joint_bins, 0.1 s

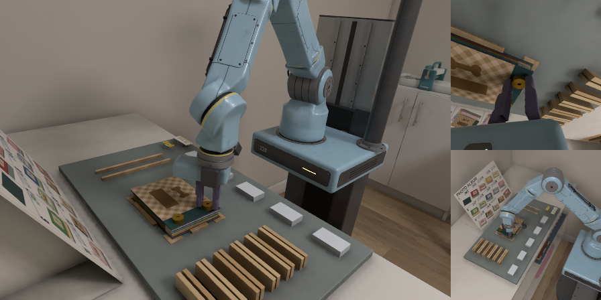R joints -12 43 8 101 -20 42 -23, 563 159 57, 0 0 -100, -60 80 0, 21. Torso joints 504. Base. Camera 902 559 410, -61 -67 -41, -76 65 6

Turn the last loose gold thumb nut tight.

120 128 117 127 141 128 161 48 128 128 128 128
